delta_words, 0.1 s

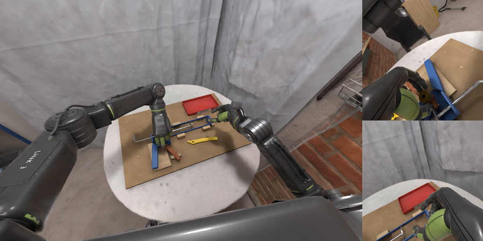R 139 476 397, -68 66 32, 43 0 90, 22, tips 15 21 124, 16 73 125, 7 44 74, -10 40 66, -21 39 60. L -96 558 325, 1 100 0, -21 0 98, 31, tips 15 -24 124, 24 -70 126, 6 -70 125, -10 -41 66, -21 -39 60. Base. Head -9 52. Camera 626, 0 79 61, 100 0 0

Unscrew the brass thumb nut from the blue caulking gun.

R left 1 down 1 tipaway 0 close 1t500499500i500500500m500499500r500500500l500500500 L left 1 down 1 away 1 cw 8 tipleft 1 open 1t500500500m500500500r500500500l500500499 E499500
